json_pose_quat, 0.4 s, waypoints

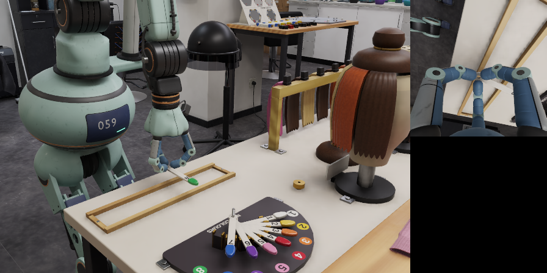R 370 -69 39, 0 0 -100, 97 -23 -1, 11, tips 0 -13 132, 12 6 132, -13 7 133. Base. Camera 995 -644 448, -62 70 -36, 75 67 1
{"arm": {"position": [0.370, -0.069, 0.039], "rotation": [0.003, -0.784, -0.621, 0.000], "gripper": 0.011, "thumb": [0.000, -0.013, 0.132], "index": [0.012, 0.006, 0.132], "middle": [-0.013, 0.007, 0.133]}, "base": [0.000, 0.000, 0.000]}

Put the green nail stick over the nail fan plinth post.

{"arm": {"position": [0.446, -0.087, 0.076], "rotation": [0.007, -0.888, -0.461, 0.003], "gripper": 0.000, "thumb": [0.000, -0.012, 0.131], "index": [0.006, 0.005, 0.129], "middle": [-0.007, 0.005, 0.129]}}
